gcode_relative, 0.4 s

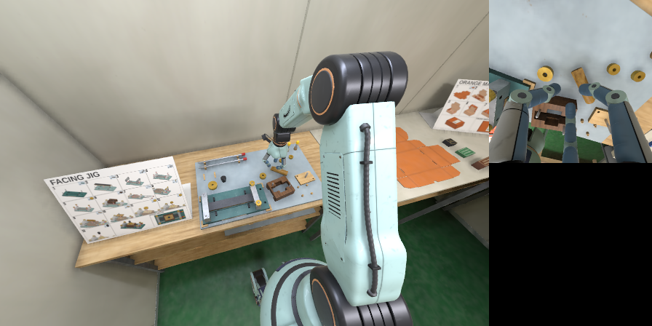R 484 -69 95, 0 0 -100, -8 -100 0, 33, tips 0 -26 147, 21 12 146, -20 12 147. Base. Camera 44 192 734, 59 -15 -79, -24 -97 0

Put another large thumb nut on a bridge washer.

G91 G1 X18.5 Y-33.6 Z-6.9 A0.1 B-0.3 C14.5 S0.0
M100 (thumb) 0.0 21.7 -6.6
M100 (index) -17.9 -10.7 -9.5
M100 (middle) 17.9 -10.4 -9.6
